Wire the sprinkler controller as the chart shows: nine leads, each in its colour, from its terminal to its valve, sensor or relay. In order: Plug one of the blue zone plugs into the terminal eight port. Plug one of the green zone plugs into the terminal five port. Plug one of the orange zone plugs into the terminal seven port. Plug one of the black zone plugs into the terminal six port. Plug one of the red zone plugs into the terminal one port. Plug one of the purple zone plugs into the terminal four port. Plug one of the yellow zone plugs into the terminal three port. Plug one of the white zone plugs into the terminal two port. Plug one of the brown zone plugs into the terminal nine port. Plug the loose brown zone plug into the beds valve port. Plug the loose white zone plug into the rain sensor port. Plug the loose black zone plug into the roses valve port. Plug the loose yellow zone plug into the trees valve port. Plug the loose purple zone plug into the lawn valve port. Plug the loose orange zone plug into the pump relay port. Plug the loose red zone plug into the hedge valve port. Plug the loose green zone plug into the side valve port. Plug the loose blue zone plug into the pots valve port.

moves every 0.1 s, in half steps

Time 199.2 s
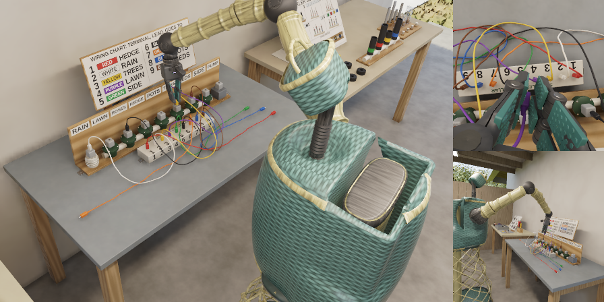C541 R455780655507598484407501462012e552666632

R403500455519536508500
R403502455519534506500
R403504453519534504500e410488429
R403506453520536504500e408494423
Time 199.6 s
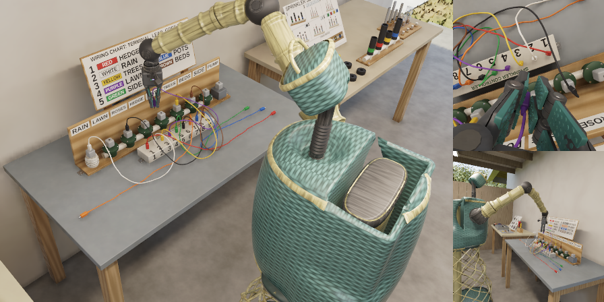C541 R437780647502600495401501484012e534662619

R403508455520536502500
R405508455520534500500
R405512453520534500500
R405518453522534498500e400536407
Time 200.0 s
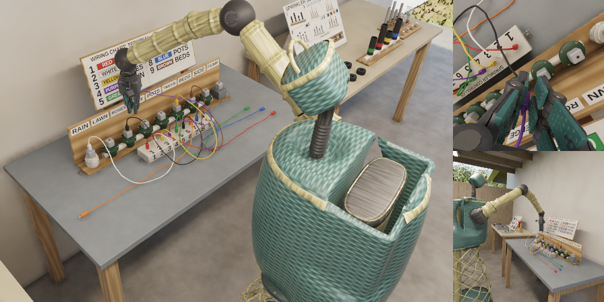C541 R415781637503599510401501513012e513665600

R407520453520534498500
R411528455520534496500
R417534456518534496500
R434542460516528494500
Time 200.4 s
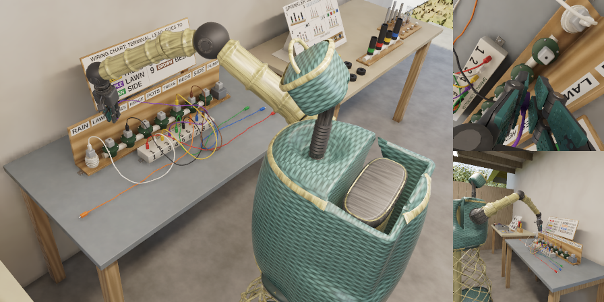C541 R396787627510597522408501538012e493678582

R452548467512520495500
R476550476508512497500
R492546485504506500500
R501534492502502502500
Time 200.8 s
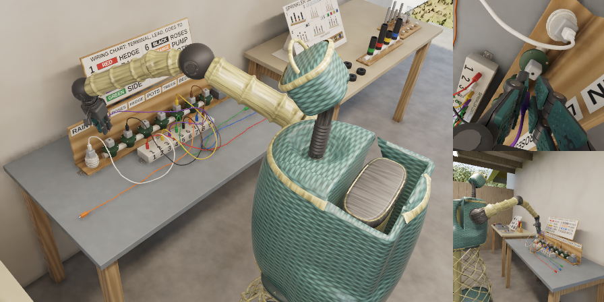C541 R389797622515595526412501548012e484690575

R504522496
R502510498
hold
hold
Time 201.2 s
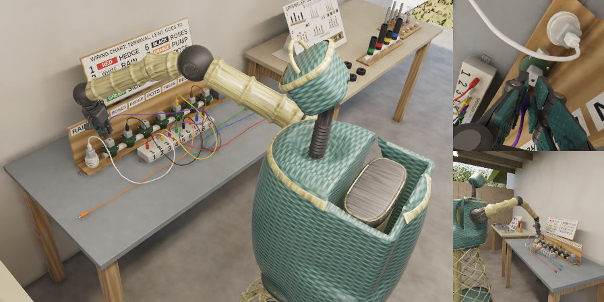C541 R389800621515595527412500548012e483691574

hold
hold
hold
R502500500
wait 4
R498502502
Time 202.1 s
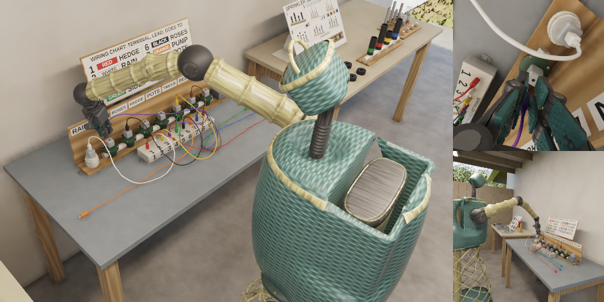C541 R389800621515595527412500548012e483691574

R496506502e499510510
R492514503
R492520505
R492524503
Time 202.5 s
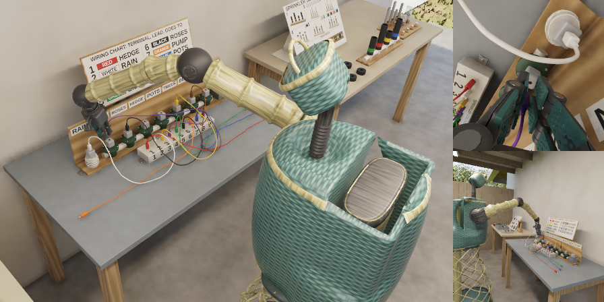C541 R388804622515595527412501548012e483695576

R492522503
R496520502
R500522500
R500520500
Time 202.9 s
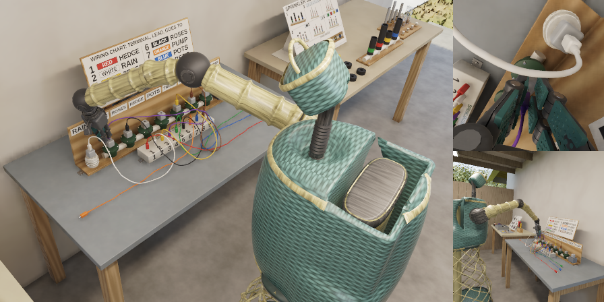C541 R387808623515595527412500548012e481699576

R500518500
R500520498
R500522500
R500522500
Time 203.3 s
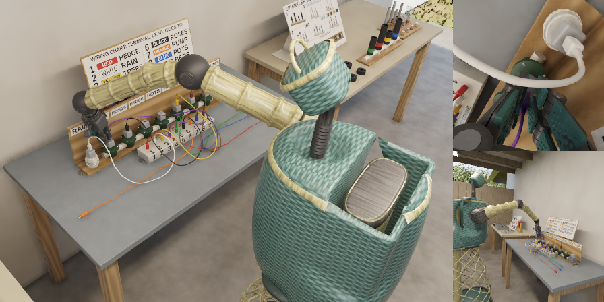C541 R387810623515595528412500548012e480700576

R500522500
hold
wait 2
R500510500
R500504500
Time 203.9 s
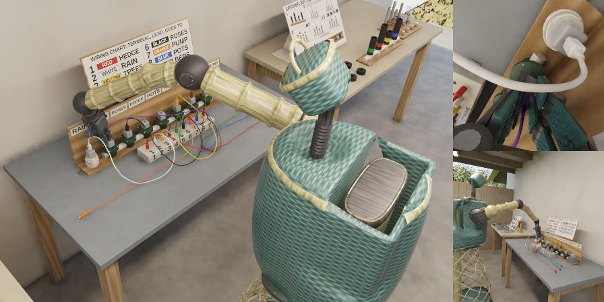C541 R387811623515595528412500548012e480701576

R500500500
R500498498498500500510
R500496498
hold
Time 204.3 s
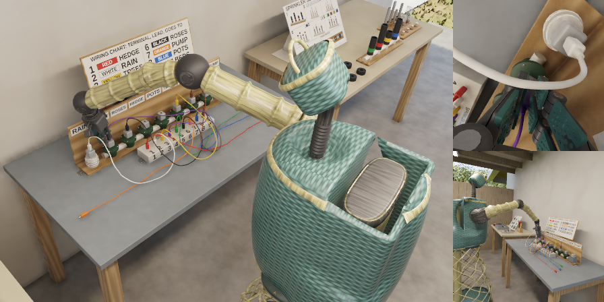C541 R387811623515595527412500548012e481700576

hold
hold
hold
hold
R500500500
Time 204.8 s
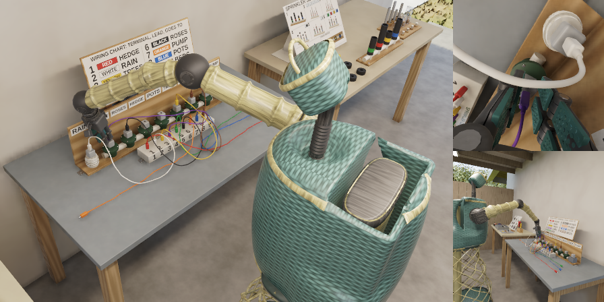C541 R387810623515595527412500548022e481700576

hold
hold
hold
R500488496
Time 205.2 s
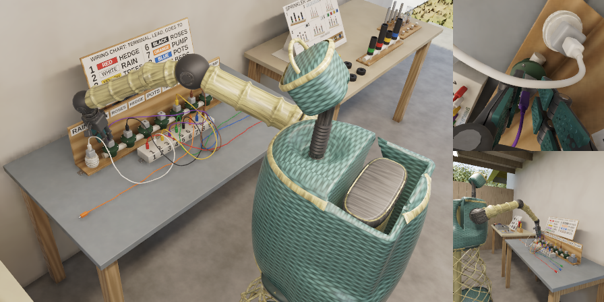C541 R387810623515595527412500548022e481700576

R495474490
R490452481
R487434471496498502500
R486422459489492507500e523446506
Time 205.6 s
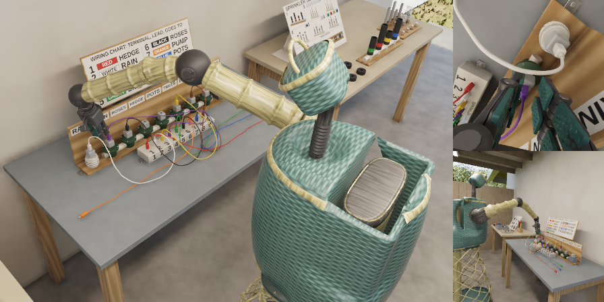C541 R385799618513596525412500547022e482695574

R487420449479488510503
R489436433465482514503
R489456415454480519500
R494484400446482519500
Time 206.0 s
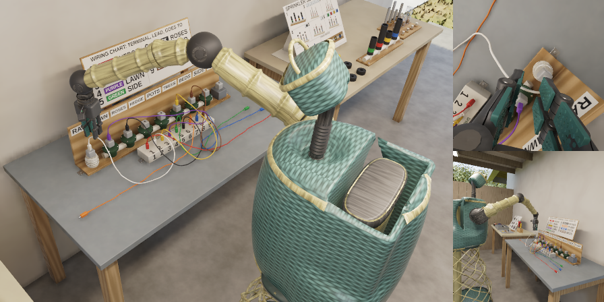C541 R382787604502600505407500537025e490683581

R498504396442486520500
R499524394440492520500
R502534395440500520500e532548601
R504546397440506520500
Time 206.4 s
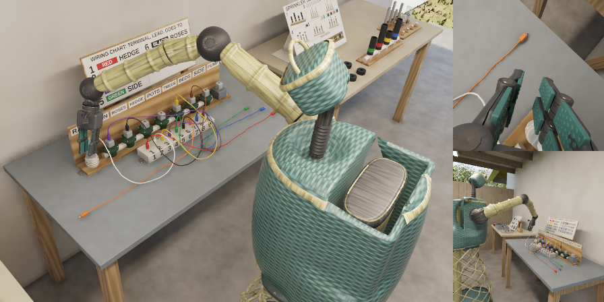C541 R382792579487590459405500531025e497686598

R504552401440510520500
R503560407440516522500
R501566411444522524503
R502572417448530525500
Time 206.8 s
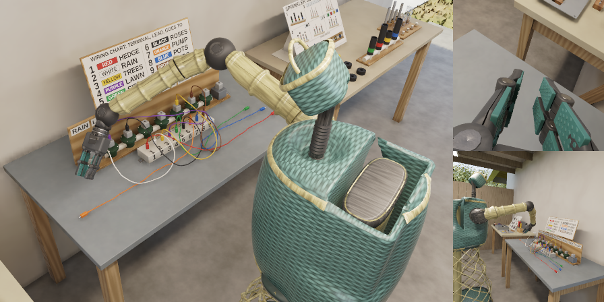C541 R382803562470568433409500541026e503706618

R503574425452534525500e545654586
R504572441460534524500e539656566
R501570454468530521500
R503566466478526516500e536654535
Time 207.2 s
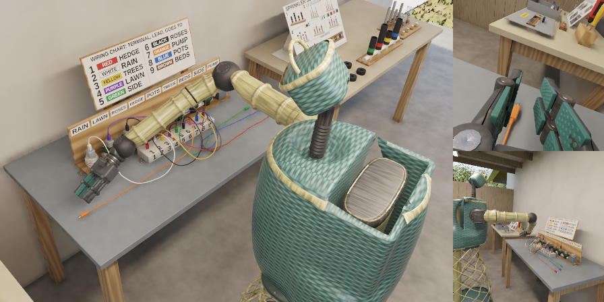C541 R382820547442538428422500562028e511737632

R502562478483522512500e534636521
R503546486489514509500e525602510
R503532494e517560504
R502516498e508528501
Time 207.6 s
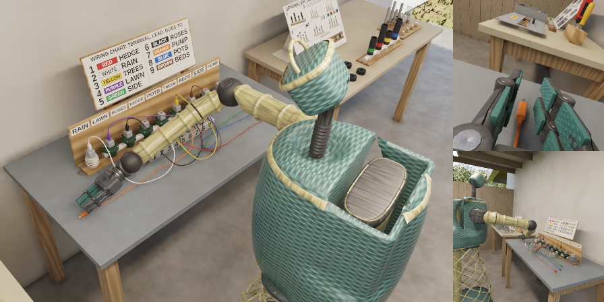C541 R382828545435531431427500568028e516757634

R500506500500502500500
hold
hold
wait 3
R500502498
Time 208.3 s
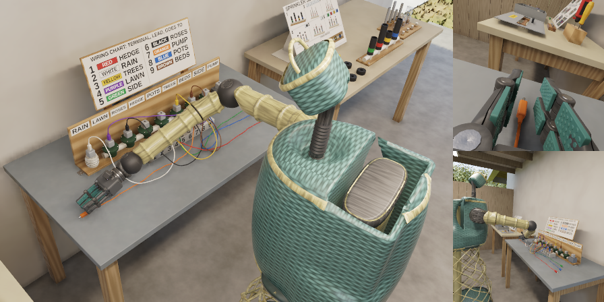C541 R382828545434531431428500569028e516758634

hold
hold
hold
R500502500
R500506500
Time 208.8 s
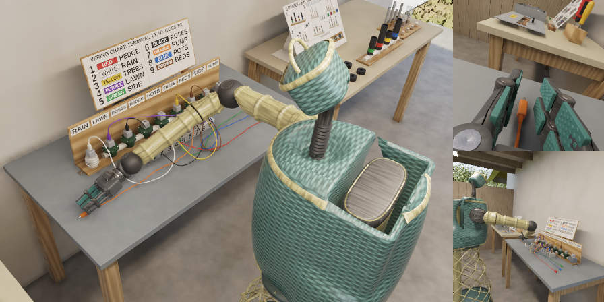C541 R382829545434531431428500569028e516759634

R500510500
R498512500
R498514500
R500514500
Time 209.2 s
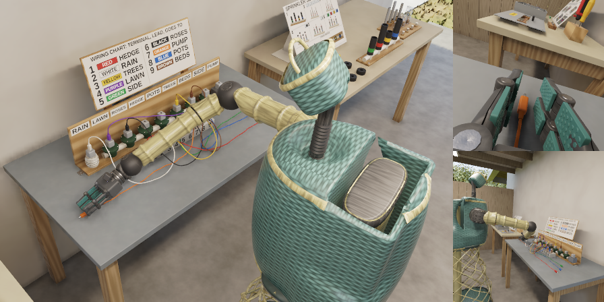C541 R382831545434531431428500569028e516761633

R502510498
R500506498
R500504498
hold
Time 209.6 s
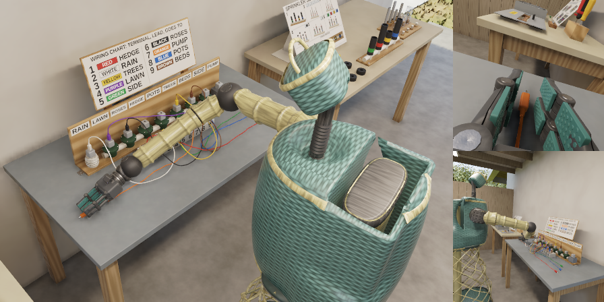C541 R382833545434531431428500569028e516762633

R500500500500500500472
hold
hold
hold
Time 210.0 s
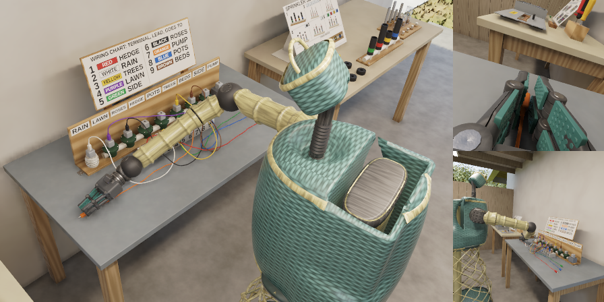C541 R382833545434531431428500569012e516762633

hold
hold
R502492502
R504482504504500498500
R511466513507496493500
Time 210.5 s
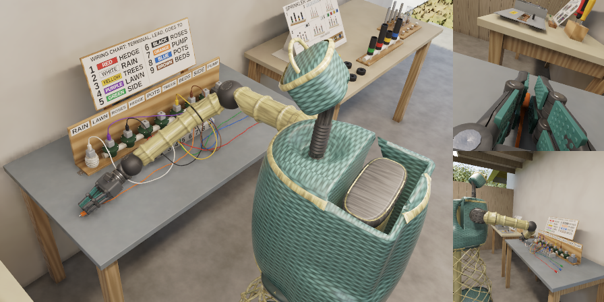C541 R382832546435532431428500569012e516760634

R518454520513494489500
R523448530517492484500
R525446534520490482500e478342482
R528448541522488480500
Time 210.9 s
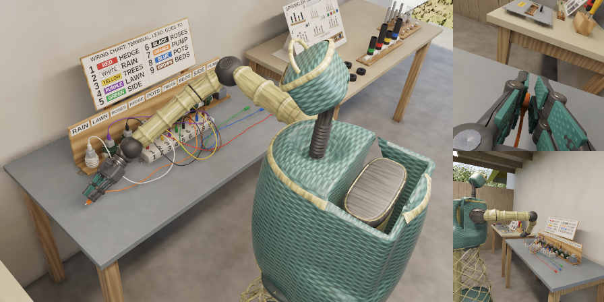C541 R388820552443547433423500564012e513733634

R533450547524486480500
R536450555526484479500
R540450562528484479500
R545452570530482479500
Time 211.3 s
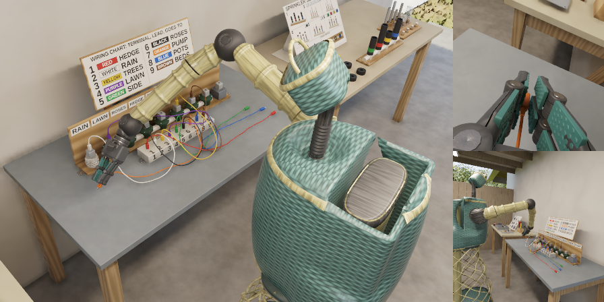C541 R396809564458566438417500556012e512701624

R548456574532480479500
R546460574532480481500
R546462574530478483500e503418445
R548466578531476485500e505434453
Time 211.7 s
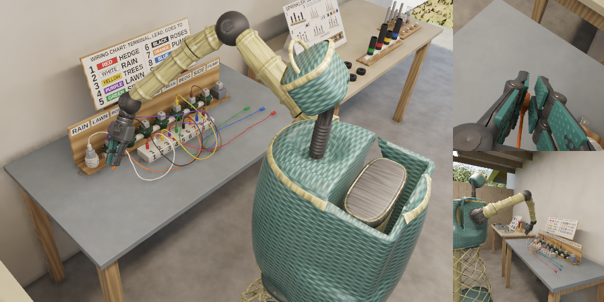C541 R405802578474581447410499544012e512679612

R550468581531476485500e506440455
R548470580531476487500
R548470578531476489500
R548474580529474491500
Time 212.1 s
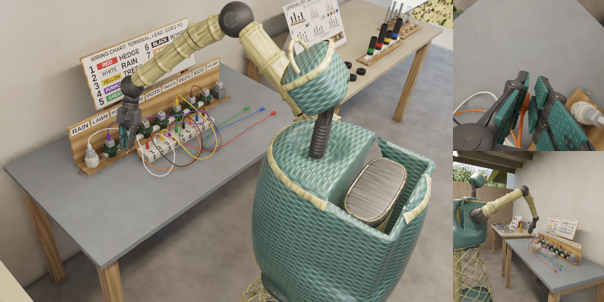C541 R417795597490593465403499526012e515667604

R548476582529472491500
R548478582527472493500
R548478582528472495500e519468486
R548478582528470497500
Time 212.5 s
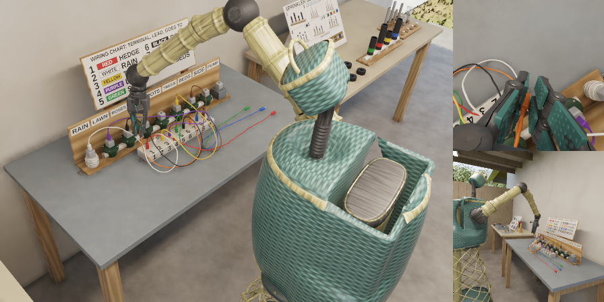C541 R426791612498598481400500508012e518659600

R551478583526470497500
R548480582526470499500
R549482584524468502500
R548484582522468502500e535476507
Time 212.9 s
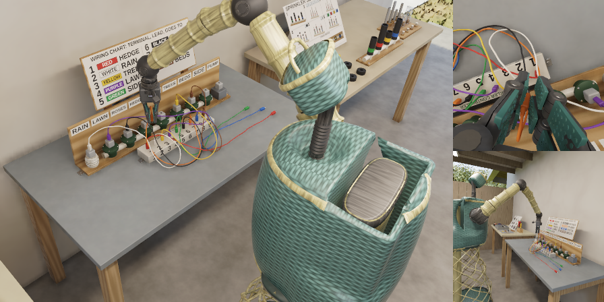C541 R438786632500600500402500482012e524653599

R549486584520468504500e542480514
R549486584520466504500e544480518
R546486582519466506500e549482523
R546486582519466506500e553484527
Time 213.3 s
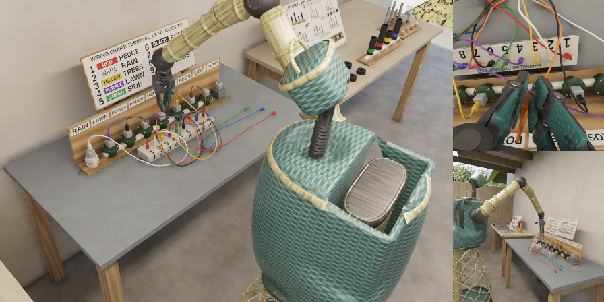C541 R448784650494599513409500459012e534649604

R548488582517466508500
R548490582513466507500
R548490580511464507500
R546492580509464505500
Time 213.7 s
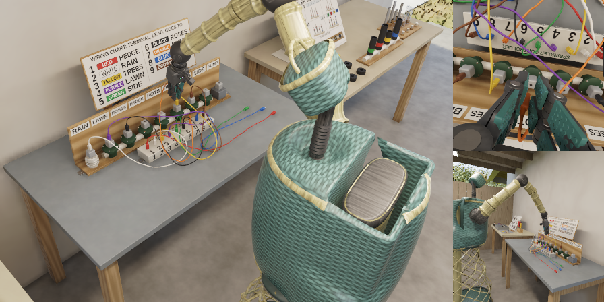C541 R458781667484597519423500436012e548648614

R548494580507464505500e590524573
R548494580504464504500
R548494582502464504500
R546494582502464504500
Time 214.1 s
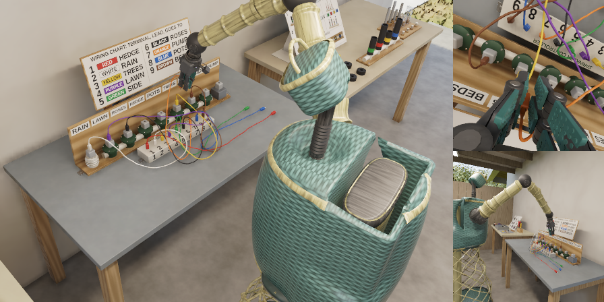C541 R469780685476596516443500418012e568655630

R548496580502462504500
R548498578502462504500e595568567
R548500578502464502500e589574562
R546502580500462502500e576576555
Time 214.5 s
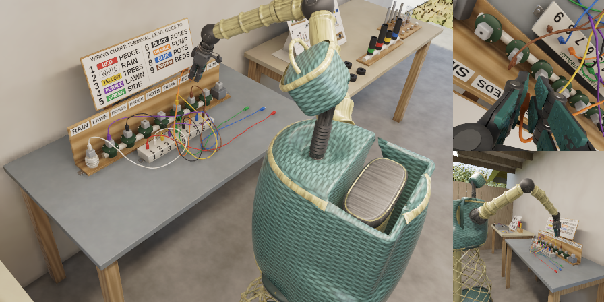C541 R479780702471595510469500405012e588669644

R546502580500462500500e561574546
R546504578500462500500
R548504578502462500500
R548506578502462500500
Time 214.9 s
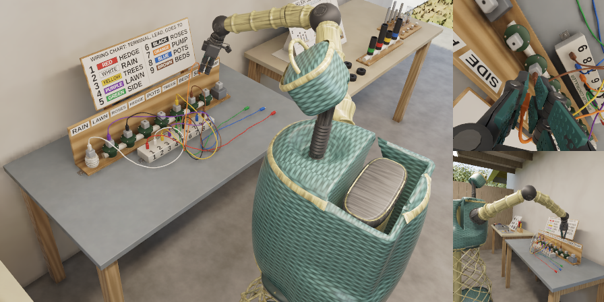C541 R490781720469595501497500400012e599685653

R546510576500462500500
R546512576500462500500
R546516576500462502500
R546518576502462502500
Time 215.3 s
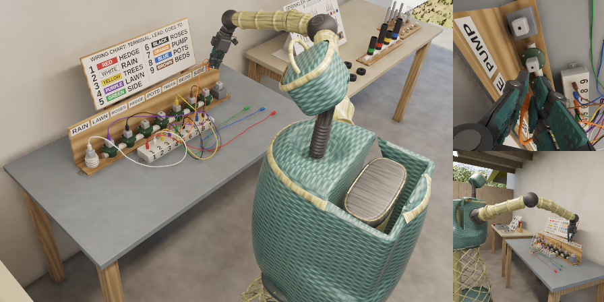C541 R500784736470595492526500403012e600698658

R545524572502464500500
R543530566502466500500
R536540555502472500500
R526546542502478500500
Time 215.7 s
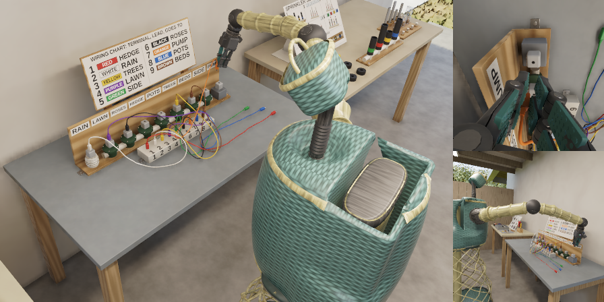C541 R509792750472595485547500412012e593710661

R515546525502486500500
R507542509
R502530500502498500500
R500518498
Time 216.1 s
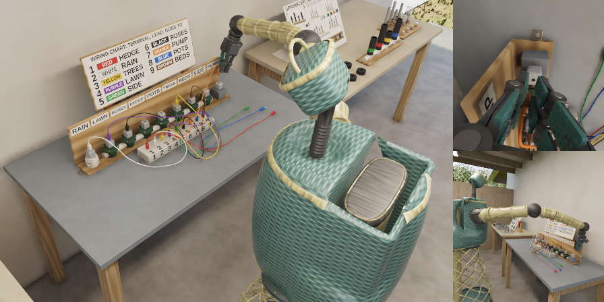C541 R511800753473595484552501414012e589717663

hold
hold
R500498496
hold
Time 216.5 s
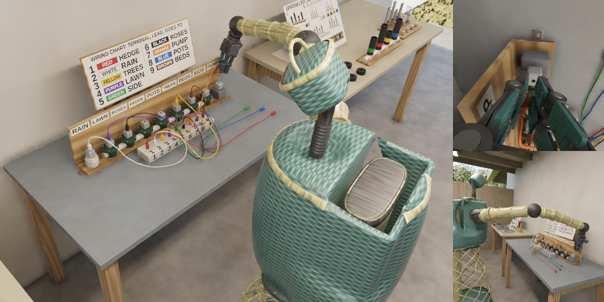C541 R510801753473595485552501414012e588717663

hold
R502502498
R502506496
R503512490e515508505
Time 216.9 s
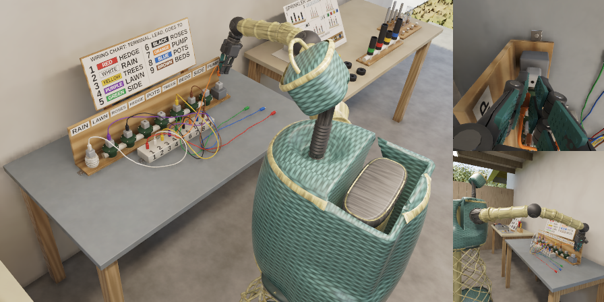C541 R511802752473595485552501414012e589717663

R505516487e515506505
R507520487500500500500e510504503
R503520490e506504501
R501520494e502510504
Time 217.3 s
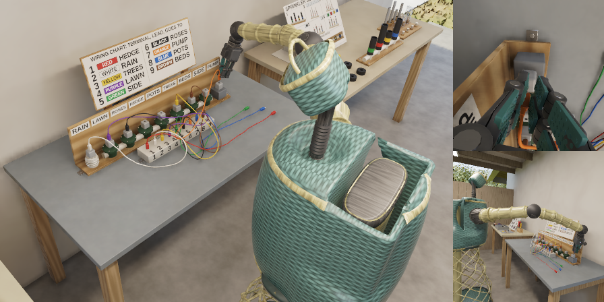C541 R512806750473595484552501414012e591719663

R502518498
R502518498
R500516498
R500520496
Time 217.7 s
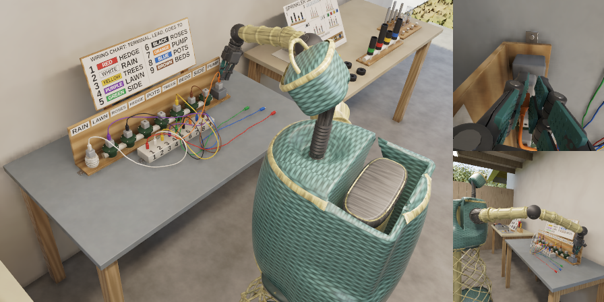C541 R512810750472595485551502414012e592720663

R500522496
R500522498
R500522498
hold
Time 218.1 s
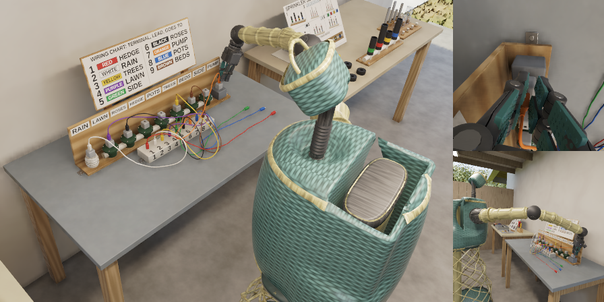C541 R512811750472595484551501414012e591722664

hold
R500510496
R500504496
R500502496
R500498496500500498510
